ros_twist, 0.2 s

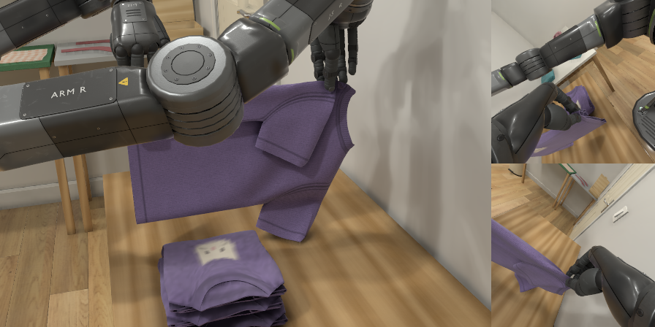R 623 -188 254, -1 0 -100, 17 99 -1, 1, tips 15 37 125, 21 53 126, 1 52 125, -12 48 122, -27 49 109. L 336 -137 255, 0 0 -100, 17 99 0, 0, tips 16 -38 126, 22 -51 126, 8 -51 126, -13 -47 122, -28 -49 109. Base. Camera 147 -993 489, 36 86 -37, 91 -40 -5

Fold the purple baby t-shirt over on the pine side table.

right_twist: {linear: {x: 0.006, y: 0.055, z: -0.021}, angular: {x: 0.00, y: 0.00, z: 0.00}}
right_gripper: {position: 0.000}
right_thumb: {thumb_x: 0.000, thumb_y: 0.000, thumb_z: 0.000}
right_index: {index_x: 0.000, index_y: 0.000, index_z: 0.000}
right_middle: {middle_x: 0.000, middle_y: 0.000, middle_z: 0.000}
right_ring: {ring_x: 0.000, ring_y: 0.000, ring_z: 0.000}
right_little: {little_x: 0.000, little_y: 0.000, little_z: 0.000}
left_twist: {linear: {x: 0.010, y: 0.055, z: -0.019}, angular: {x: 0.00, y: 0.00, z: 0.00}}
left_gripper: {position: 0.000}
left_thumb: {thumb_x: 0.000, thumb_y: 0.000, thumb_z: 0.000}
left_index: {index_x: 0.000, index_y: 0.000, index_z: 0.000}
left_middle: {middle_x: 0.000, middle_y: 0.000, middle_z: 0.000}
left_ring: {ring_x: 0.000, ring_y: 0.000, ring_z: 0.000}
left_little: {little_x: 0.000, little_y: 0.000, little_z: 0.000}
cmd_vel: {linear: {x: 0.000, y: 0.000}, angular: {z: 0.00}}
